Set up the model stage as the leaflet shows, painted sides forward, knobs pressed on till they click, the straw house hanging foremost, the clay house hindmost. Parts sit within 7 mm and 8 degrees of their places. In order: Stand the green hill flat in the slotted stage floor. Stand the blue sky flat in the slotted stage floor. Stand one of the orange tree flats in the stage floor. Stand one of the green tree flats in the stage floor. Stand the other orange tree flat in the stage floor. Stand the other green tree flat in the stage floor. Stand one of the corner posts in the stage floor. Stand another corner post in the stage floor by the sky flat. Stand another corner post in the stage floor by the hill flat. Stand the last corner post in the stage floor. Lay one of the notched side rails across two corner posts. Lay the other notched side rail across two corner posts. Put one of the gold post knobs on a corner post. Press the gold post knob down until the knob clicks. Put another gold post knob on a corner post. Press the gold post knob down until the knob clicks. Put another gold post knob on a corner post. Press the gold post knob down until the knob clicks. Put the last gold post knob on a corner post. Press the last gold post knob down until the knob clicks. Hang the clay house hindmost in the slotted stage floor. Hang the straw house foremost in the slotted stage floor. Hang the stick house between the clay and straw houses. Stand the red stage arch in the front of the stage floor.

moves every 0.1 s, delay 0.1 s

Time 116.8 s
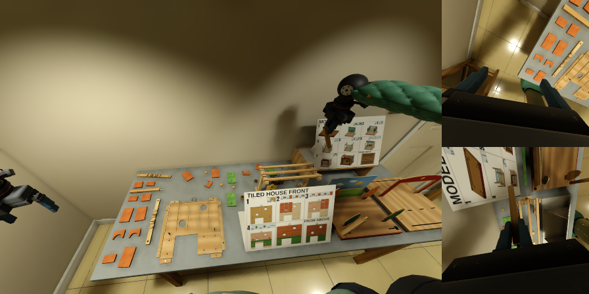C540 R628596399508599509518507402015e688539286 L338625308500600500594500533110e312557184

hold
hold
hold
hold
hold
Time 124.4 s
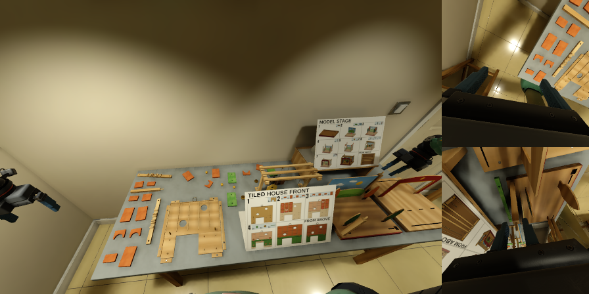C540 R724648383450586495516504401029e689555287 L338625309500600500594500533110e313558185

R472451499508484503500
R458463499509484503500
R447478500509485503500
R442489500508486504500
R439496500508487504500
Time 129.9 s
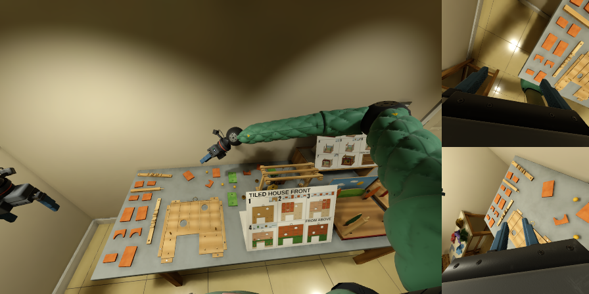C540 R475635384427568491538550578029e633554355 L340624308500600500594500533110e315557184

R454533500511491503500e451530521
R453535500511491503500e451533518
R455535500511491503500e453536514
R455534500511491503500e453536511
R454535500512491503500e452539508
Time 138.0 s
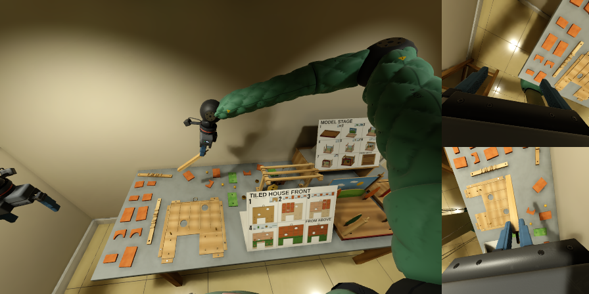C540 R482613375477597497489500599015e614515360 L340625308500600500594500533110e316557184

R563499491500500492500e536493480
R559500492500500492500e533496480
R559499492500500492500e534496478
R561499492501500492500e536497475
R562499492501500492500e536499474
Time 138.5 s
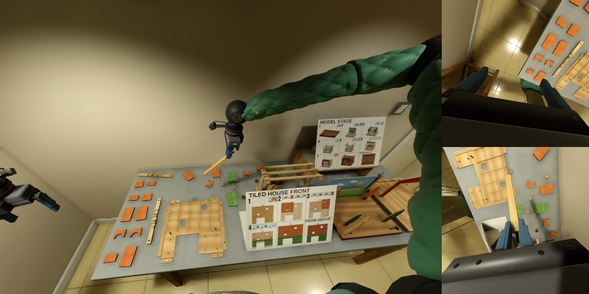C540 R512612372489599499489500599015e634512349 L339625309500600500594500533110e314557185

R562499491500500492500e535500473
R563499491500500492500e535501471
R562499491501500493500e537513469
R561499492501500492500e540523468
R561499492500500492500e539523466
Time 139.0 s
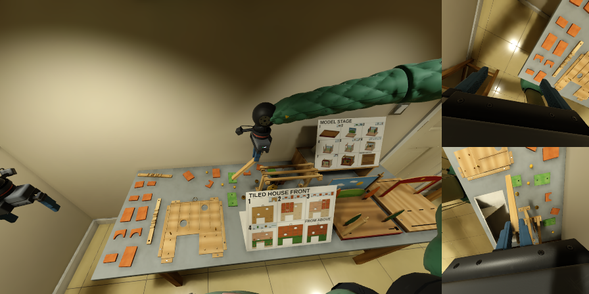C540 R543613369502600500489500599015e655513332 L339625309500600500594500533110e314557185

R562499492500500492500e537527464
R562499491501500492500e537525460
R562499491501500492500e530520461
R561498492501500492500e531522458
R560499492500500492500e529527458
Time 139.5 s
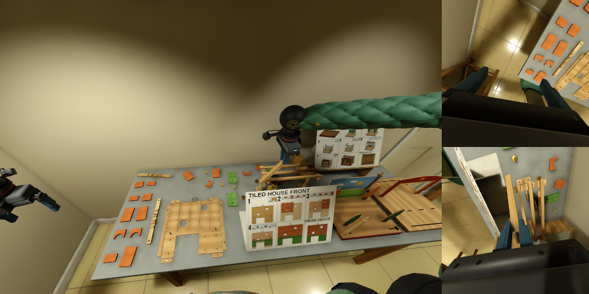C540 R574613365514599502489500599015e676526311 L339625309500600500594500533110e314557185

R563500492500500492500e526526456
R561499492501500492500e522519457
R561498492501500492500e520518456
R560498492501500492500e517520457
R562499492501500492500e514521456
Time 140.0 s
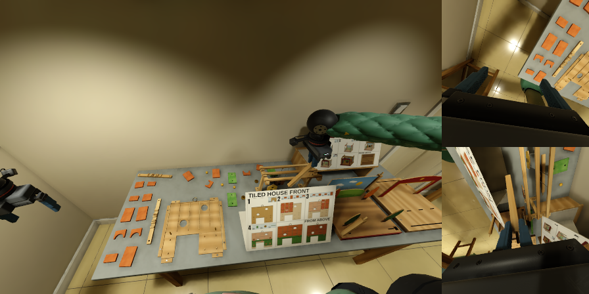C540 R604613362527596503489500599015e689539287 L339626309500600500594500533110e313557186

R562498492501500492500
R562499492501500492500
R560504495501500492500
R557513499501500491500
R545527508501500490500
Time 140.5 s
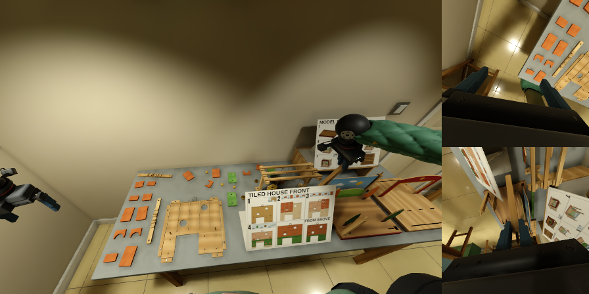C540 R634613360539592504489500599015e696550264 L339625309500600500594500533110e313557186

R532540516501500490500
R514547522501500491500
R505551525501500492500e490486550 Le498499503
R499551525501499492500
R499547523502499493500
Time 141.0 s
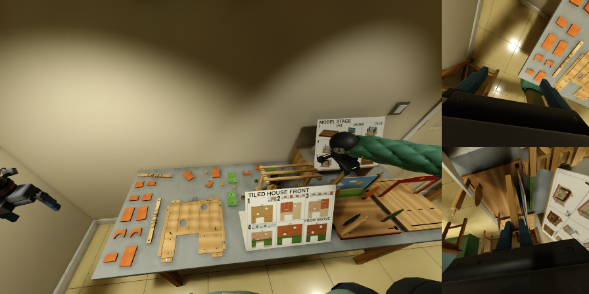C540 R648634368553584505490501599015e694549272 L339625310500600500594500533110e313557187

R498542514501500496500e487501543
R499533507501500498500e491509528
R500519501e495509515
Re497504508
hold
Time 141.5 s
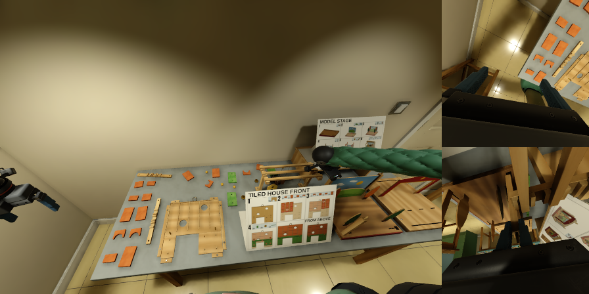C540 R648653375560580506490500599015e689548288 L339624309500600500594500533110e314556185

hold
R500500500
hold
hold
hold
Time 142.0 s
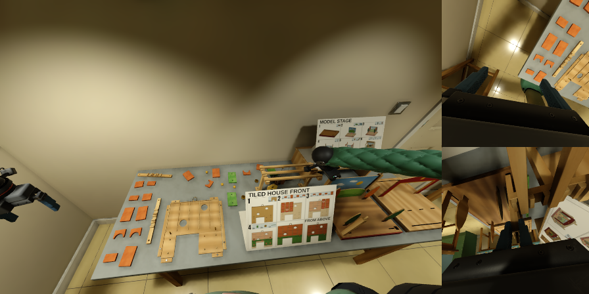C540 R648653375560580506490500599015e689549289 L339625309500600500594500533110e313556186

hold
hold
hold
R499500500
R499501500e498505506 Le499499505
R499502500e498507505
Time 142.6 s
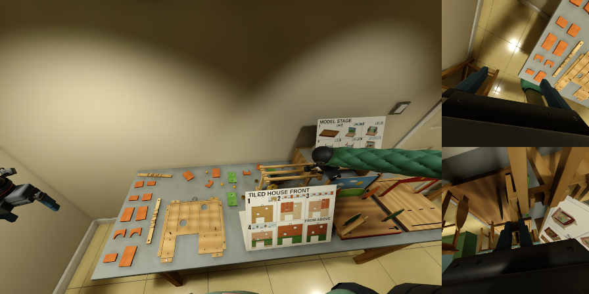C540 R648653375559580506490500599015e689549289 L339624309500600500594500533110e313556186

R500503499e498505504
R500503499e497505506
R500502499
R500503499
R501503499
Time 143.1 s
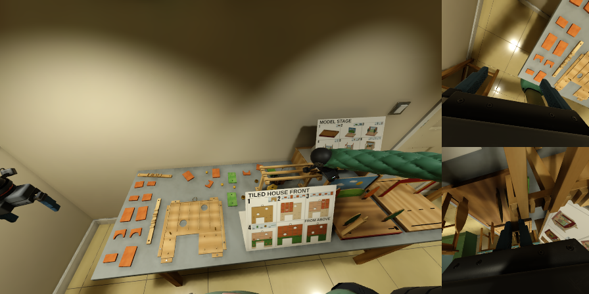C540 R647656375560580506490500599015e689551289 L339625309500600500594500533110e313557186

hold
hold
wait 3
R499499499
R498499499
hold
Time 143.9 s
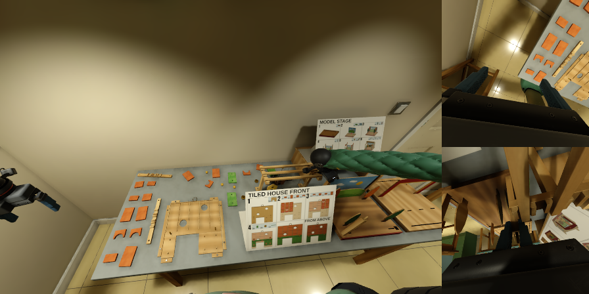C540 R647657375559580506490500599015e689552290 L339625309500600500594500533110e313557186

hold
hold
R500503499
R500506499
hold
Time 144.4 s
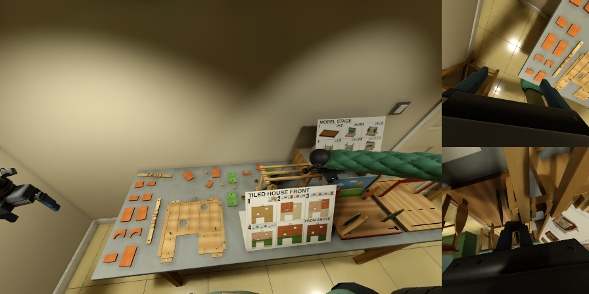C540 R647658375560580506490500599015e689552290 L339625309500600500594500533110e313557186

R500501499500501500514
hold
hold
hold
R499497499
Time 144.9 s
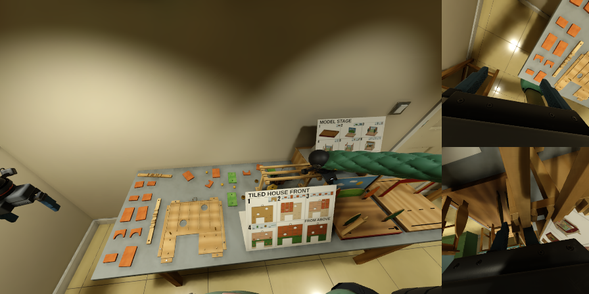C540 R647659375560580506490500600029e688552291 L339625309500600500594500533110e314557185

R494487499
R489476499500500501500
R489473503500499506500
R495476507499500512500
R501480512498500517500
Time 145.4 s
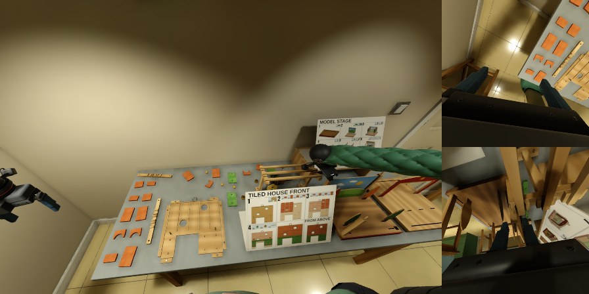C540 R643650376556583506490500599029e689551289 L339625309500600500594500533110e314557185

R504484514498500519500
R506485516499500520500
R505484516499500520500
R505483516498500521500
R505484514498500520500
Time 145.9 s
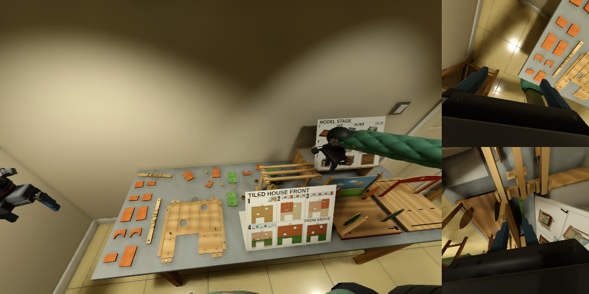C540 R645642384525597502490500599029e692550280 L339625309500600500594500533110e313557186

R504485513499500518500
R503487511500500515500
R502491506500500509500
hold
hold
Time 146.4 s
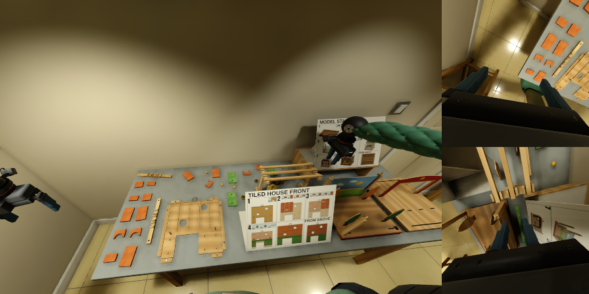C540 R646637390500600500490500599029e693549277 L339625309500600500594500533110e313557186

R500499499
hold
R500503499e498501506 L500504499e498503505
R500511499e498509506 L500511499e498511505
R500520499e499520505 L500520499e498520505
R500526499e499526505 L500525499e499525505
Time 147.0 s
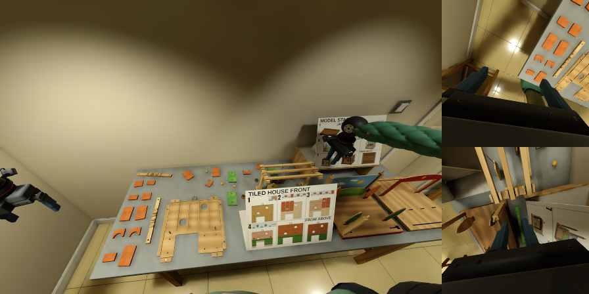C540 R646636390500600500490500599029e693547277 L339625309500600500594500533110e313556186

R500528498e498524506 L500528499e498522505
R500526499e498522505 L500526499e498521505
R500524499e499523505 L500525498e498522505
R500519499e499523504 L500519499e499524504
R500512498e499520503 L500513499e499522504
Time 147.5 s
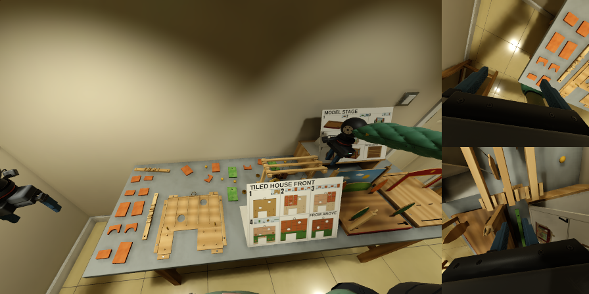C540 R646638390500600500490500599029e693547277 L339626309500600500594500533110e313556186

Re499511503
R500499499
hold
hold
R500500499
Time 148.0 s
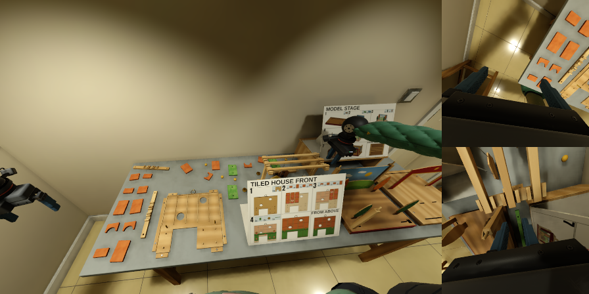C540 R646636390500600500490500599029e693549277 L339625309500600500594500533110e313558186

R496496501499500500496 L500497499500498500500
R486485508498500501500 L500491498500493500500
R475476516497500502500 L500485498500488500500
R466472524496500502500 L500481497500484500500
R463476530496500502500 L500480497500482500500
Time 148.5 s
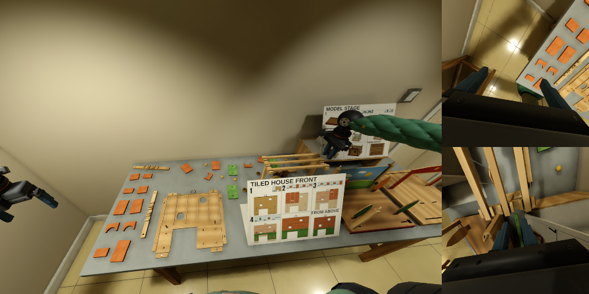C540 R639630395499600497490503599025e691547282 L339621309500600500590500544110e313557186

R462482535496500502500 L499479498500481500500
R461490538495500502500e473489558 L500478497500481500500
R462501538495500502500e469491558 L500478497500481500500e500503504
R465513533495500502500 L500479497500482500500
R470529521495500503500 L501481497500484500500
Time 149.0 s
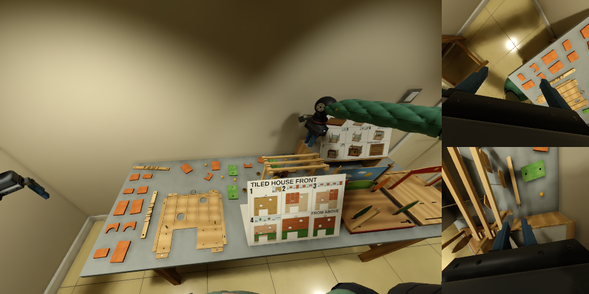C540 R620626413495599488490511599025e680542307 L339611308499600500570500571110e314558184

R477541508495500503500 L501484497500488500500
R486550495495500503500 L501490497500493500500
R491551487496500502500e490517516
R494553483496500502500e491517512 L502498499
R494551484496500502500e490520513
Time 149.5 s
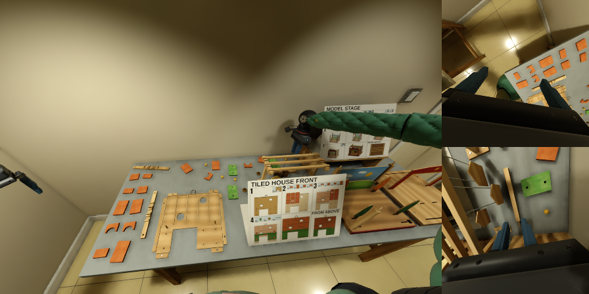C540 R610649413491597479489520597025e671548320 L339605307500600500559500581110e314558183

R495545486496500502500e490518512
R496535489 Le498497507
R498518494499500501500
hold
hold
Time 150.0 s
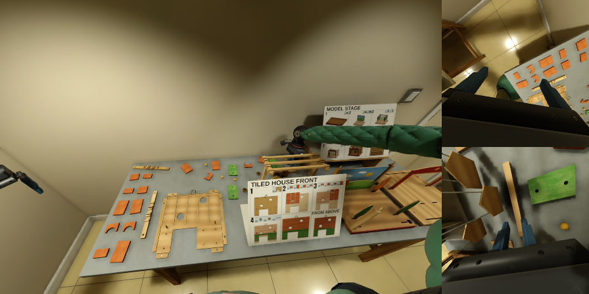C540 R608667408489596474488525596025e669556324 L339606307500600500559501581110e314559183

hold
hold
R500510497
R500520495
R500526495
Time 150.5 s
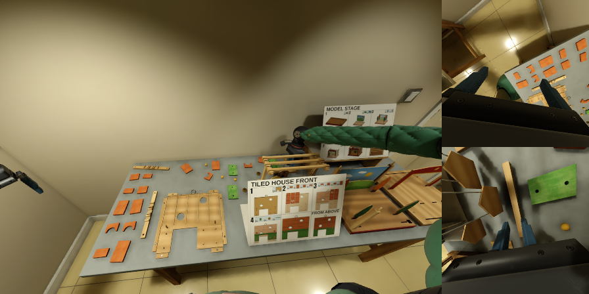C540 R608669408489596474488525596025e668556324 L339606307500600500559500581110e314559183

R501523497
R501517499
R501511499
R500505499
hold
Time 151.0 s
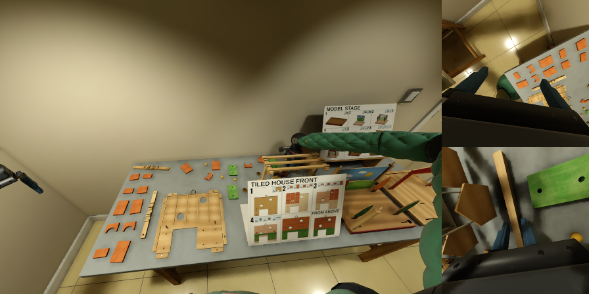C540 R608679407489596474488525596025e666561326 L339606307500600500559500581110e314559183

hold
R501499499501500500475
hold
R501499499500500500500
hold
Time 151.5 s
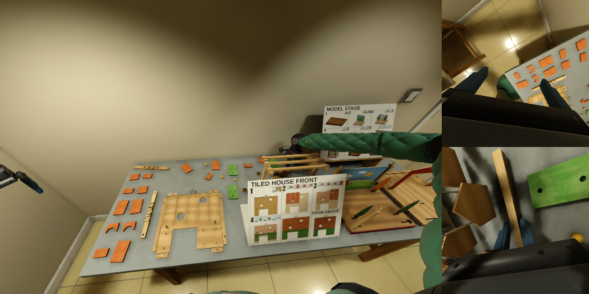C540 R608679407489596475488524596016e667561326 L339606307500600500559500581110e314559183

R500498499
R500488500e498494503
R500474503e500489501
R500458511e499485503
R499451518500501500500e496485506
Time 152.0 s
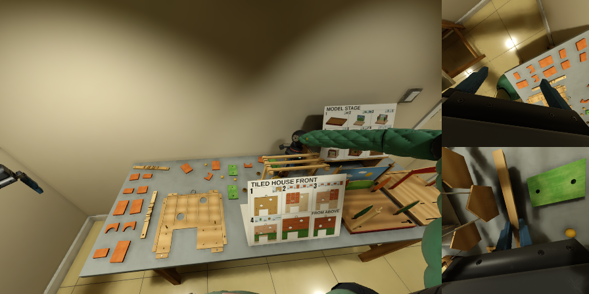C540 R607673408489596475488524596015e667558325 L339606307500600500559501581110e314559183

R499446523e493483510
R498445524499502500500
R498444521499504501500
R499444516499506501500
R502446506499511502500
